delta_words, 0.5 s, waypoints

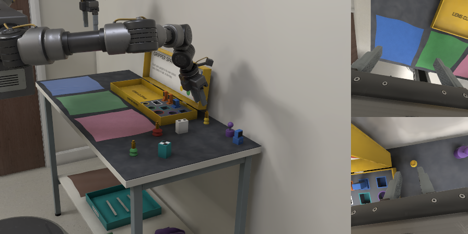R 106 538 1556, 34 91 24, 56 1 -83, 34. L -394 343 2039, 0 100 0, 53 0 -85, 110. Base. Camera 1436, 1 36 93, 100 -2 0

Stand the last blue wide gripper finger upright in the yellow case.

R right 92 down 7 near 132 tipaway 2 ccw 3 tipright 3 open 3 L right 0 B500500500
